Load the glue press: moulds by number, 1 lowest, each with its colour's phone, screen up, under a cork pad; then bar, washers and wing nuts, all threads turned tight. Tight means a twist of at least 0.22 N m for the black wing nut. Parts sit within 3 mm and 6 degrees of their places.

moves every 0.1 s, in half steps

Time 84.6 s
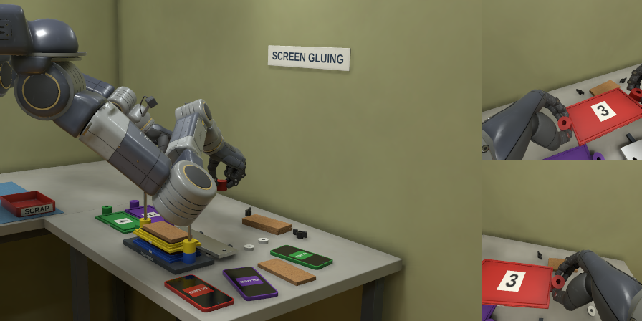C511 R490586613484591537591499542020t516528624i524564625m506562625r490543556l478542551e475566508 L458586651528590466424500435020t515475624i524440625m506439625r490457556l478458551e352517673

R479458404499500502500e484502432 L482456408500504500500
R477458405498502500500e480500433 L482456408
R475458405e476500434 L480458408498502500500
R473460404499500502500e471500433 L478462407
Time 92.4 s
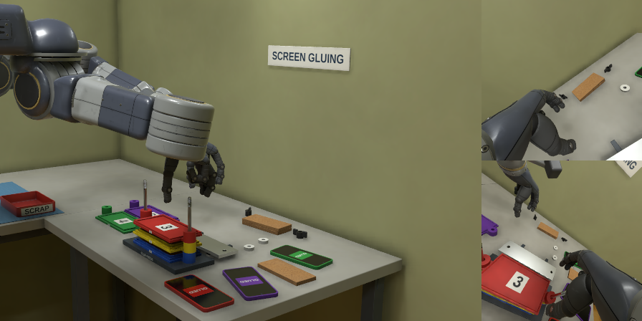C511 R473582564500600504582498558078t515500625i524593626m506594626r490540566l479539559e475531471 L477591636506599491418500443064t515493625i524414626m507414626r490460566l479461560e388514664

R525526467 L429506579498504499500e411496540
R525530469498500499500 L423504574496506499500e407492533
R524532472 L422502568495506497500e400494528
R523534474 L417502565497504497500e400492520
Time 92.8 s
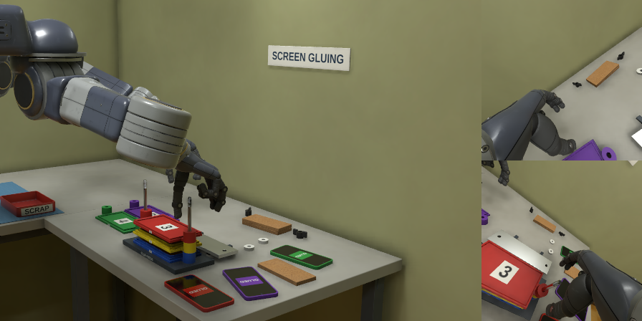C511 R479588557500600502581498558078t515500625i524593626m506594626r490540566l479539559e467531462 L461592652508599488416500446064t515493625i524414626m507414626r490460566l479461560e366513672

R523536474500498500500 L414504562497504497500e403482509
R523536474 L413504558496506499500
R523534474498500499500 L412502554496506499500
R521534476 L410502553498504499500e415474490
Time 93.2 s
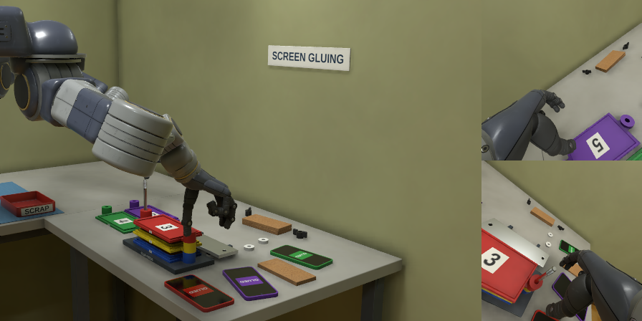C511 R484596552501600502581499559078t515500625i524593626m506594626r490540566l479539559e461532457 L443593665509598485414500449064t515493625i524414626m507414626r490460566l479461560e345509672

R520536479 L407506551498504499500
R518534479 L412504546495504497500
R516530482500498498500 L419504538496504499500
R511522485 L437502528498504499500
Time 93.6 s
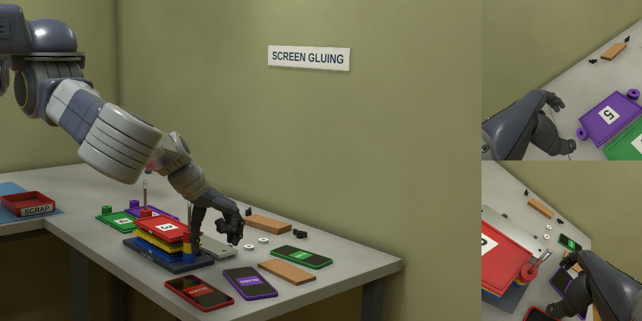C511 R489604547501600501580498560078t515500625i524593626m506594626r490540566l479539559e458534454 L424594675510598482413500451064t515493625i524414626m507414626r490460566l479461560e328504668

R506514490 L459502516
R503506495 L479500507500502500500
L492500502
hold
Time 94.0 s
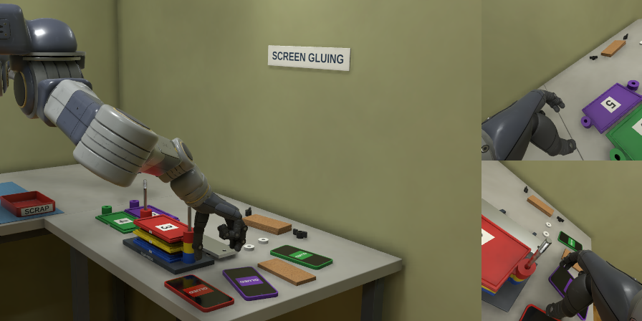C511 R490606546502600501580498560078t515500625i524593626m506594626r490540566l479539559e457535454 L418594677510598482412500453064t515493625i524414626m507414626r490460566l479461560e321507666

hold
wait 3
R500500498
L499500496
hold
